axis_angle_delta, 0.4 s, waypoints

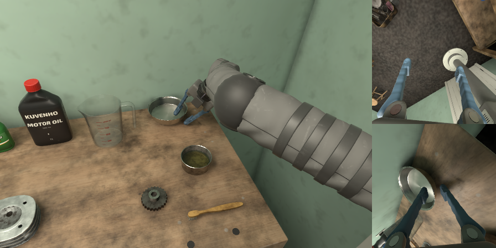R 683 -554 31, 53 4 -85, -85 -6 -53, 35. L 352 531 281, 0 0 -100, 0 -100 0, 124. Camera 303 71 619, 38 -66 -65, -85 -53 4

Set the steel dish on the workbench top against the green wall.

right position: -0.7 0.2 2.0; rotation: 0.90 -0.34 -0.28 0.4; gripper: 7.5
left position: 0.0 0.0 0.0
